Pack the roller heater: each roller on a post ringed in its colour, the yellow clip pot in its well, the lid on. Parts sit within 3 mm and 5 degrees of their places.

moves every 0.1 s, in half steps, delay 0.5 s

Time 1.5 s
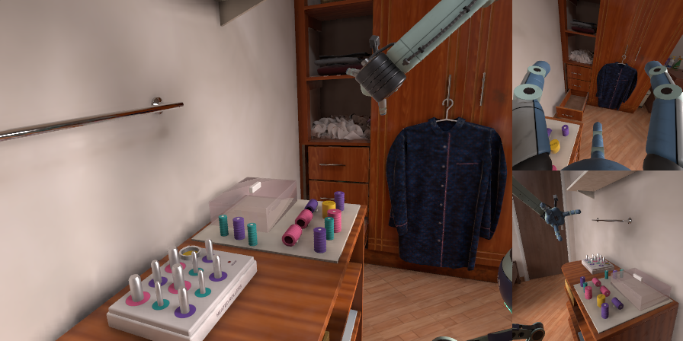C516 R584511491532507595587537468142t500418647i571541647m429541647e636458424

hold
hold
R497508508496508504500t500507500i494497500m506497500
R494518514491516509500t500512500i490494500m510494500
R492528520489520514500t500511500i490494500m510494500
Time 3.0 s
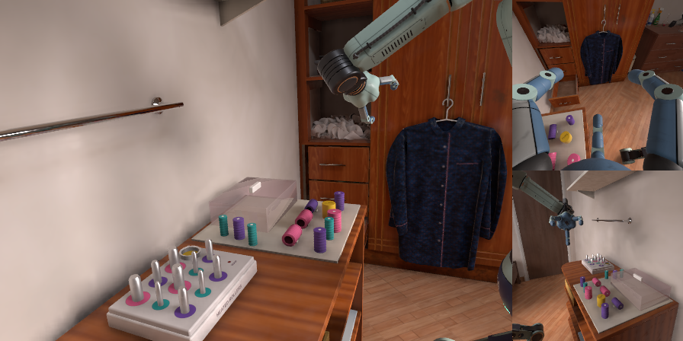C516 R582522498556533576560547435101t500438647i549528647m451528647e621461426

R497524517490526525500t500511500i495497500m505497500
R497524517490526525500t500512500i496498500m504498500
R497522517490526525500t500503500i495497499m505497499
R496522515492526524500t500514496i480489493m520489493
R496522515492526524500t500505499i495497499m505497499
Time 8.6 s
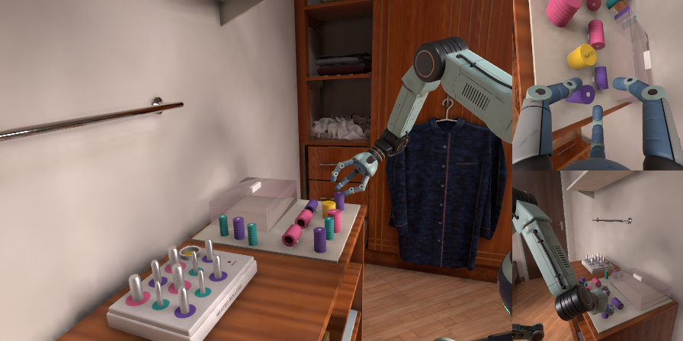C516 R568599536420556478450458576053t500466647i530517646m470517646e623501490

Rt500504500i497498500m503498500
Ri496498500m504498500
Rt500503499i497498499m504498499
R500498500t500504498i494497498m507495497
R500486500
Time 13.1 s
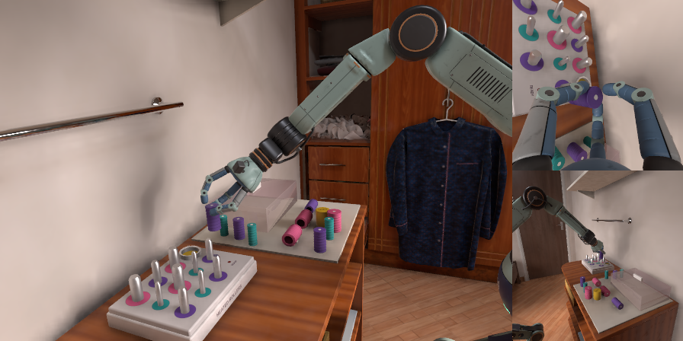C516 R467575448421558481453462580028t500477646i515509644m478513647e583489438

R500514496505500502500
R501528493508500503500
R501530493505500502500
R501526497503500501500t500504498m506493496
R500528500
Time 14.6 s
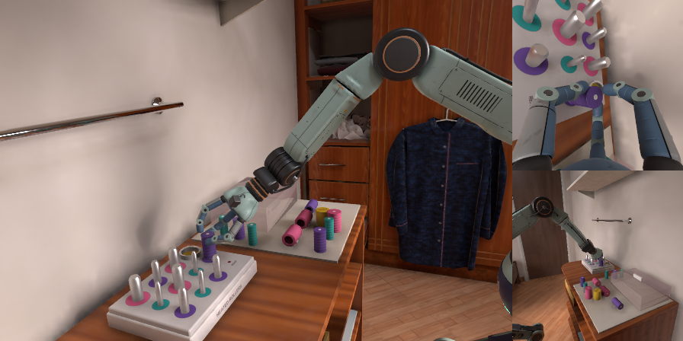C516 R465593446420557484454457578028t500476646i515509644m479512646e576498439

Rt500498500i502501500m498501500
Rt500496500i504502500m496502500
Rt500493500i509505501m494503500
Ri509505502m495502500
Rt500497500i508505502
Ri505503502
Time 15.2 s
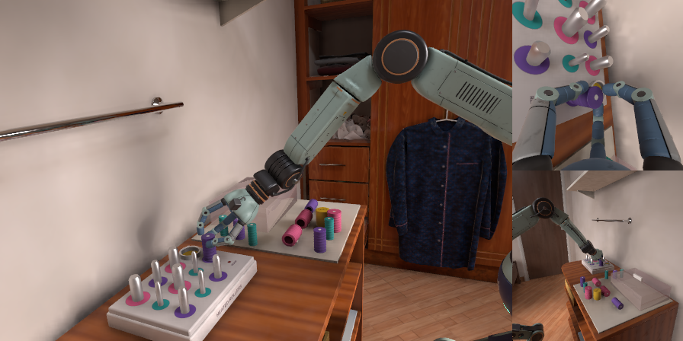C516 R465594446420557484454457578029t500475646i515509644m479514646e576498439

Ri503502501
hold
hold
R500474500
R506452504
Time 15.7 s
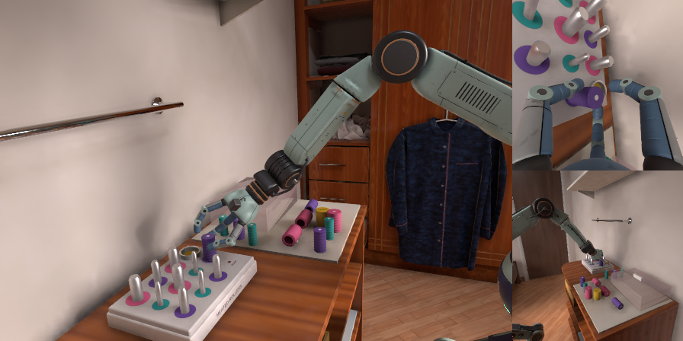C516 R465594446420557484454457578045t500469646i525514646m473516646e576498439

R538456519500504500500i501500500
R572472536499508498500t500493500i506503500m494503500
R587486544499510498500t500492500i507504500
R590496547499512498500m494503500
R592504546499512498500
R590506547500512500500
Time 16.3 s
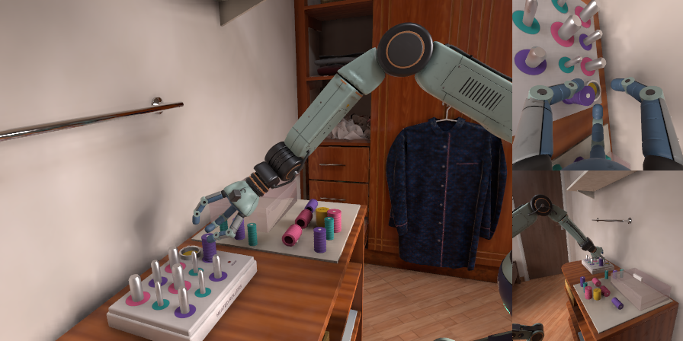C516 R467587446420557484454457578047t500469646i527516646m473516646e578495438

R590508547499514498500
R590508547499516498500
R592508546499516498500
R590508547499516498500
R590510547499516498500
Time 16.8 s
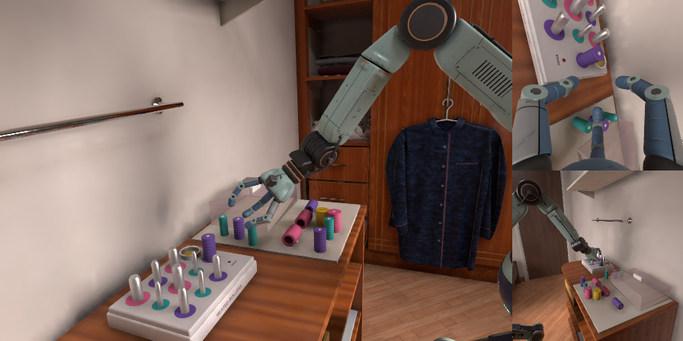C516 R490585459419558492463458583062t500461646i534519646m466519647e591483441

R588512546499516498500
R588512546499514498500
R588512546499514498500
R590514547501514497500
R588514546502514499500
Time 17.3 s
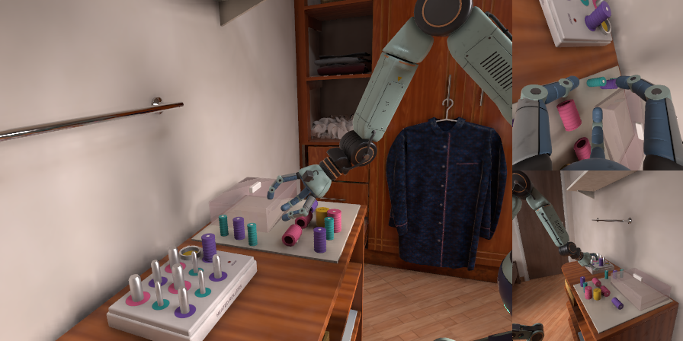C516 R515587472419558504475459588063t500461646i534520646m466520647e601476444

R582514544500512500500
R578516539499510498500
R563514531499508498500
R542512521
R521508512500502500500
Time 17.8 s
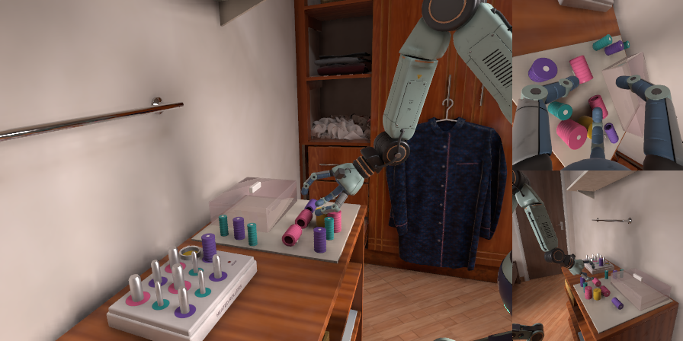C516 R542591486421559516488459590063t500461646i534520646m466520647e609473450

hold
hold
hold
R488512508
R479522515
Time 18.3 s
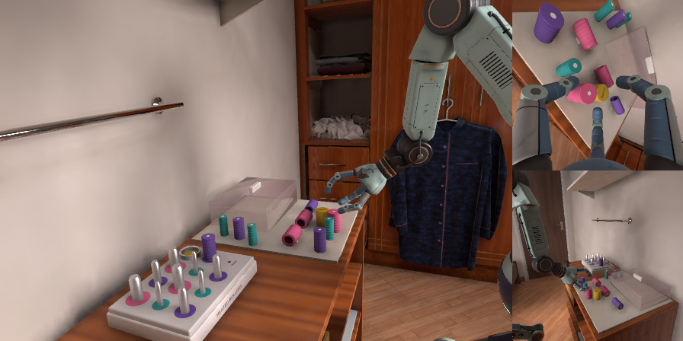C516 R557594494422559520493460591063t500461646i534520646m466520647e613475456

R479528513
R487528506500502500500t500505500i495497500m505497500
R492526502t500511500i490494500m510494500
R496520502t500508500i493496500m507496500
R500512500t500503499i495497499m505497499
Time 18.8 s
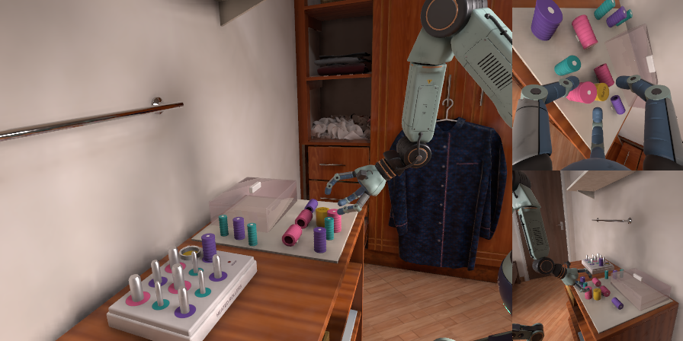C516 R556596495422559520493460591063t500461646i534520646m466520647e612475457

R500504500t500506498i492495497m509495497
hold
hold
Rm504495499
Rt500505499i499499500
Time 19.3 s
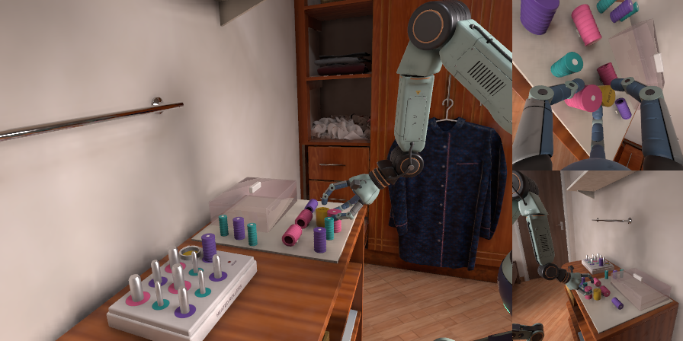C516 R553603496422559520493460591045t500469646i526515646m473515647e607481462

R500498500m504494498
R500486500i499500500
R500470500
R500450500
R500434500
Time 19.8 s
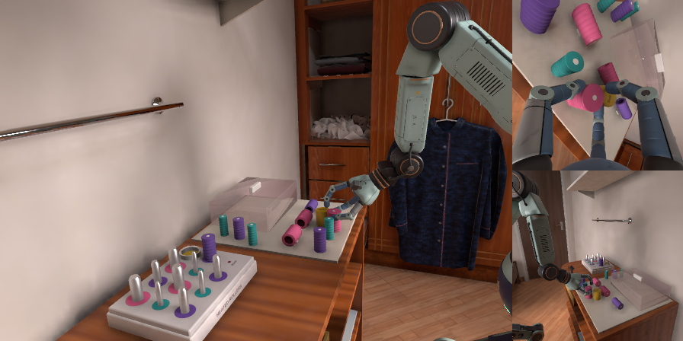C516 R553603496422559520493460591036t500471645i519511644m477515646e607482462

R500430500
R500436500t500505499m504493498
R501462502
R499486503
R498498501
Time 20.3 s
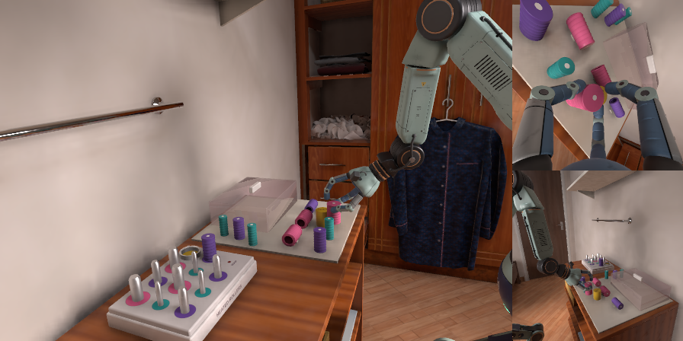C516 R553595496422559520493460591036t500472646i518511644m477515646e610477458

hold
R496500497
R479498484500494500500
R459494467497490499500
R437492451496488497500
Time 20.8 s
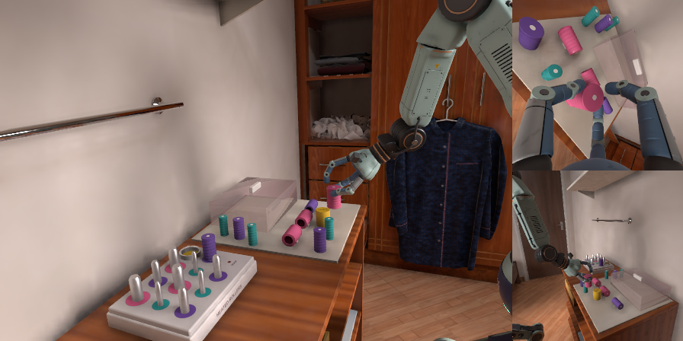C516 R553584496422560520493460591036t500471646i518511644m477515646e617469448

R424490442494486496500
R419488436493486495500
R419488436494488492500
R417488436495492489500
R416488435494498487500
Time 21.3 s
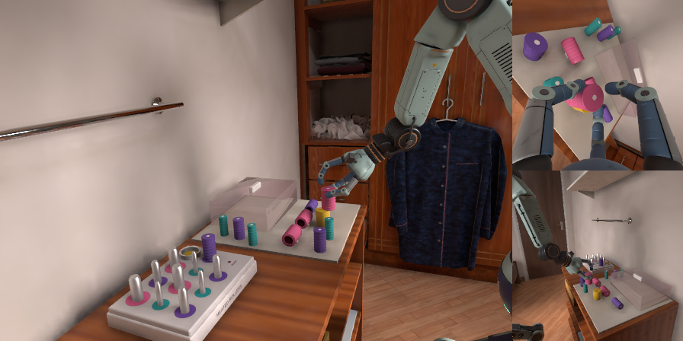C516 R546583491422560516489461591036t500471646i518511644m477515646e616469447

R415488433496506487500
R415490433496512484500
R417490432502514486500
R420490435508514489500t500506498m504492498
R435490445508508494500
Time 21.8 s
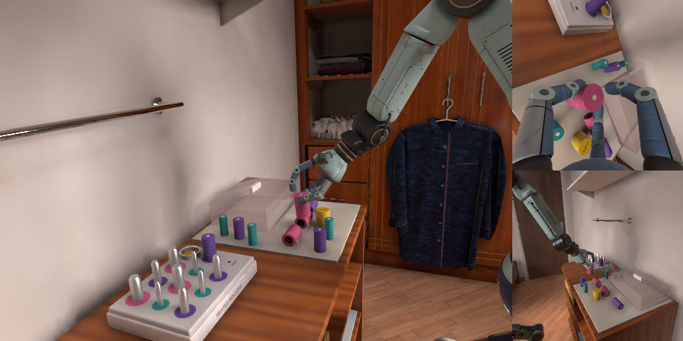C516 R524580474426567505477468592036t500471646i518511644m476515646e611468440

R451492460508504498500
R457492468509502500500
R453494465510502502500
R438494453507506505500
R425494439504512509500
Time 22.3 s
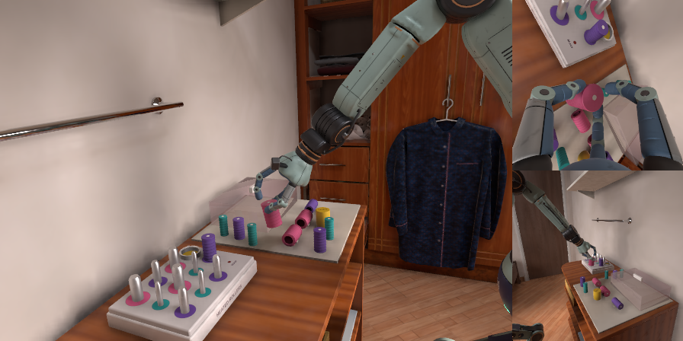C516 R501578455436575514483469594036t500472646i518511644m476514646e604471432

R418494434503512510500
R415492433504512512500
R415494433503510514500
R417496432499508516500
R420498435499506516500
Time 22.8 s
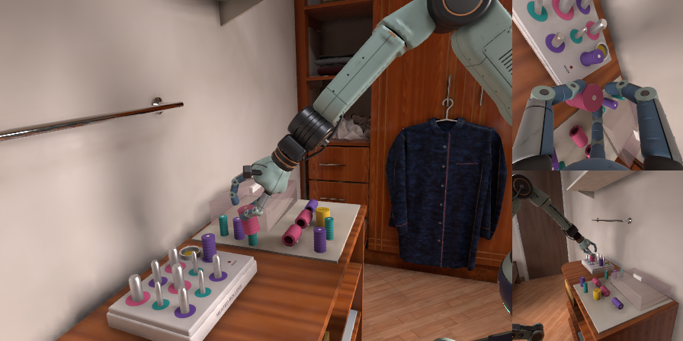C516 R485576442435573523490462592036t500472646i518511644m475514646e593477425

R425500439499506516500
R437502451500504513500
R455504464499502512500
R478502482
R493500495
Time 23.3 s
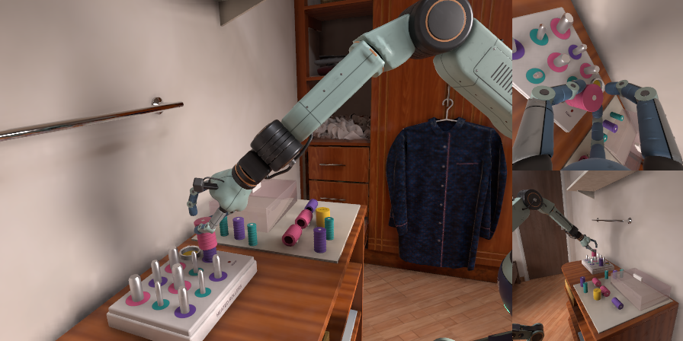C516 R462575425430565530503461592036t500472646i518511644m475514646e579489415

hold
hold
R499512503504500498500
R497524504506500499500
R497528504m506494497
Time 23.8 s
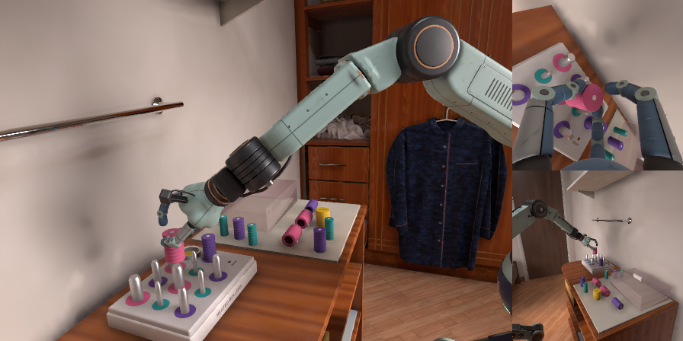C516 R452575416426559531508462592036t500472646i518511644m475514646e573497411

R498524501502500499500
R500526500
R500534500
R500544500
R500548500
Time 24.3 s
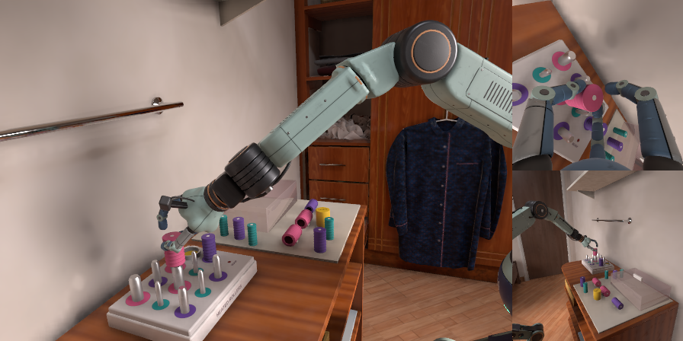C516 R451578417426559533508460591036t500472646i518511644m475514646e572498410

R500542500
R500530500
hold
R500504500
hold
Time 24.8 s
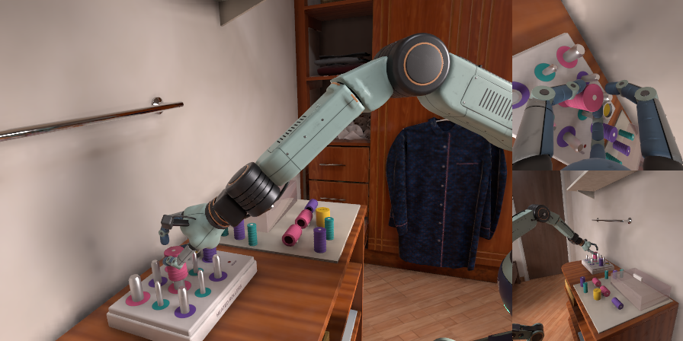C516 R451588417426559533508459591036t500472646i518511644m476514646e570503410

hold
Rt500502499m503496499
Rt500499500m500499500
Rt500498500i502501500m498501500
Rt500496500i504502500m496502500
Rt500493500i509505501m494503500
Ri509505502
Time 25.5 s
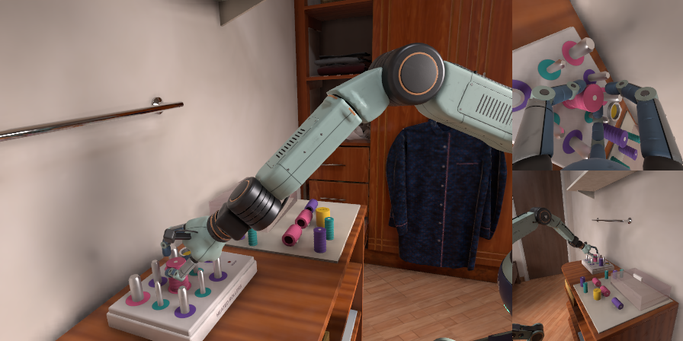C516 R451593417426559533508459591036t500472646i518511644m476515646e568507410

Ri508505502
Rt500499501i506503502
hold
Ri502501501
hold
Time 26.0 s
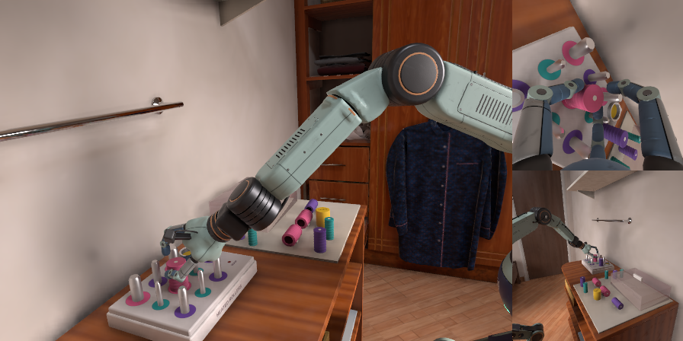C516 R451593417426559533508459591045t500467646i522513644m472517646e567507410

hold
R501474502
R504450504
R530442516
R560450530t500501500i499499500m500499500
R580466543t500505499i494497499m505497499
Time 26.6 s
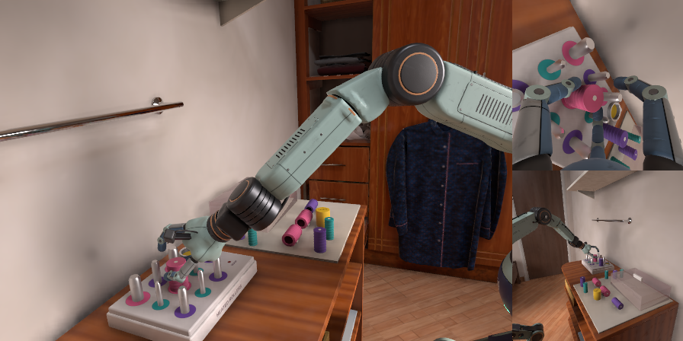C516 R451593417426559533508459591056t500464647i531518647m469518646e567507410

R587484548t500501500i499500500m500499500
R591494548m500500501
R592500550m499501500
R592504550
R592508550
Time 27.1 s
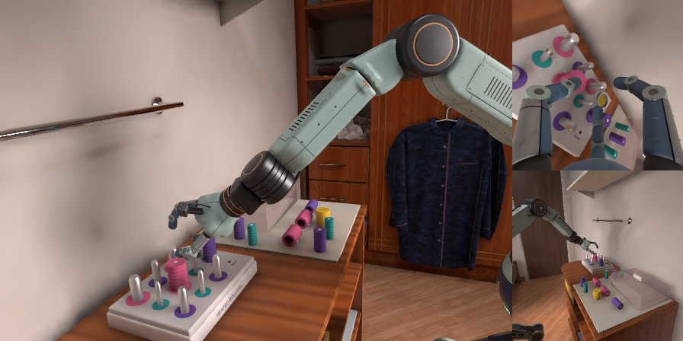C516 R460581422426559533508459591055t500464647i531518647m469518646e574496412

R591510548
R589512549
R589512549499502498500
R589514549
R589516547500502500500
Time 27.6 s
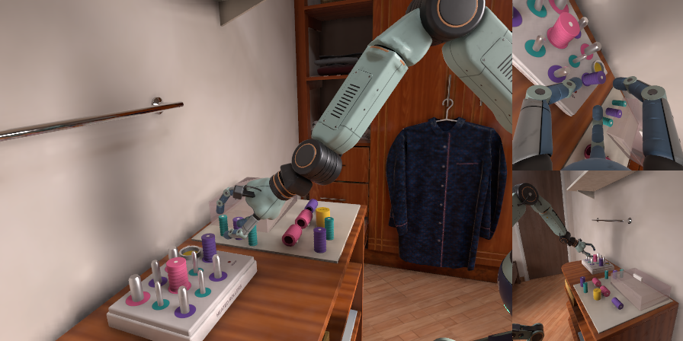C516 R487581436426559533508459591053t500465647i530517647m470517646e590478421

R589518547
R589522547
R587524548
R582526544
R575530538
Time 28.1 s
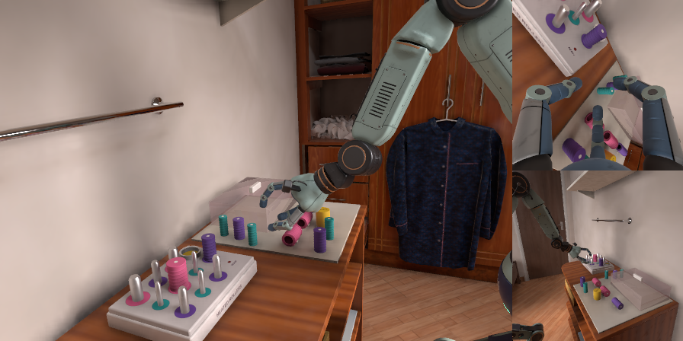C516 R510584448426559533508459591053t500465647i530518647m470518646e599473426

R555530529
R535528521
R516516510498502501500
hold
R500500500
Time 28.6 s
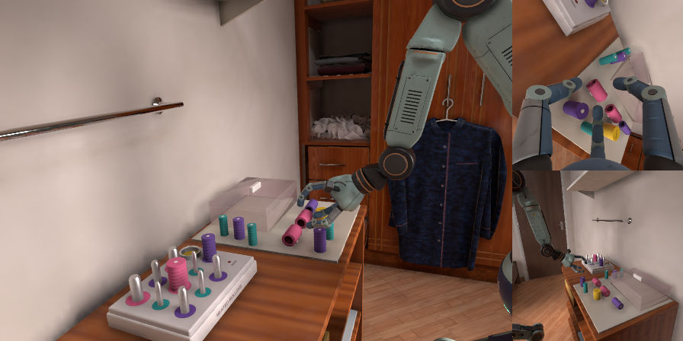C516 R535591461426559533508459591053t500465647i530518647m470518646e604471433

hold
hold
hold
R496512504501500497500
R490524512
R487530511
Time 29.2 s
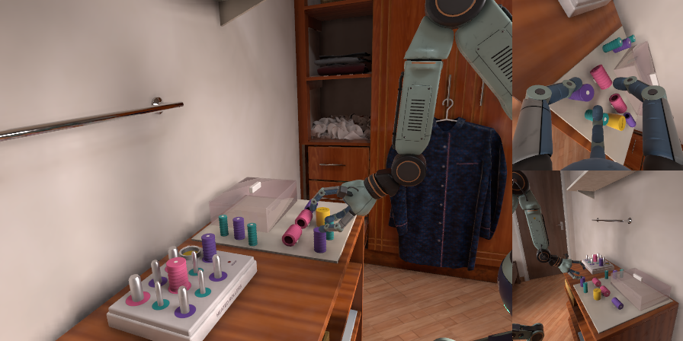C516 R540595464426559533509460591053t500465647i530518647m470518646e601473437

R490530507t500506500i495497500m504497501
R495526503t500512500i490494500m509494501
R496520502t500508500i493496500m507496500
R498510501t500504498i494497498m506497498
R500504500t500506498i492495497m508495497
Rm506495497
